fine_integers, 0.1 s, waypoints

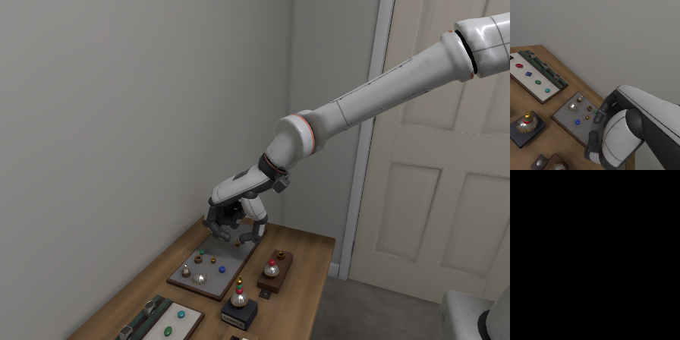R 641 11 79, -2 0 -100, 99 12 -2, 7, tips 24 46 155, 25 87 157, 9 62 105, -14 57 94, -30 55 85. Camera 391 516 497, 34 -85 -39, -93 -38 1
64085,1084,7903,-20783,-23417,224,691,2436,4599,15451,2548,8686,15706,909,6153,10517,-1376,5732,9400,-3044,5521,8464

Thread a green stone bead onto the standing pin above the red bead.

70067,247,6435,-19663,-24484,-12,679,2444,4607,15451,2531,8594,15695,926,6247,10384,-1380,5744,9373,-2963,5601,8435
